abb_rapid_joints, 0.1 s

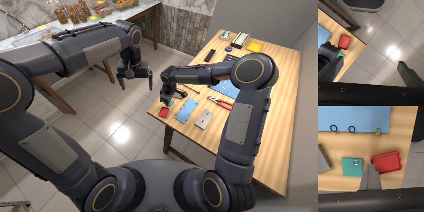R joints -8 48 21 91 -41 60 -13, 485 -41 48, 0 0 -100, -89 46 0, 0. L joints -26 20 -1 89 -18 80 30, 433 106 248, 0 0 -100, 0 100 0, 110. Torso joints 457. Camera 45 2 660, 57 1 -82, 2 -100 0
T_ROB_R: MoveAbsJ [-7.8,48.4,21.5,90.7,-41.1,59.5,-12.5], vmax, fine, tool0;
T_ROB_R: g_MoveTo 0.0;
T_ROB_L: MoveAbsJ [-26.5,20.3,-0.7,88.8,-18.0,80.4,30.3], vmax, fine, tool0;
T_ROB_L: g_MoveTo 110.0;
Set_torso [457.3];

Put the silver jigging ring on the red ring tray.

T_ROB_R: MoveAbsJ [-5.7,50.3,20.8,87.3,-41.5,59.7,-15.9], vmax, fine, tool0;
T_ROB_R: g_MoveTo 26.0;
